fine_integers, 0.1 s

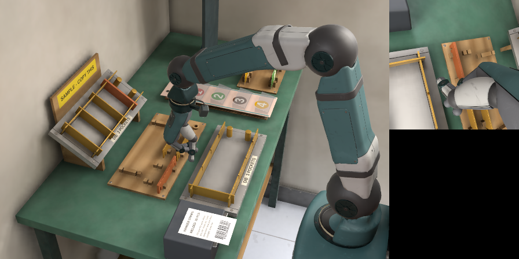R 464 -80 82, -45 -35 -82, 69 44 -57, 0, tips 53 62 108, 20 47 121, 5 40 110. Camera 114 827 926, 28 -73 -63, -93 -36 0
46394,-8022,8249,-13187,-24558,7931,0,5322,6160,10809,2038,4671,12098,474,3960,10979

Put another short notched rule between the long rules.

50710,-11349,8230,-8825,-27487,9061,0,5235,6143,10854,2021,4647,12076,494,4026,11012
